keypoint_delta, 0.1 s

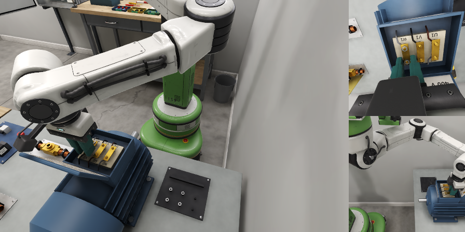R -234 404 275, 0 100 0, 96 0 -27, 16. Base. Camera 664, 0 71 70, 100 0 0

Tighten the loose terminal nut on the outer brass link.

R500500500500501481500501518
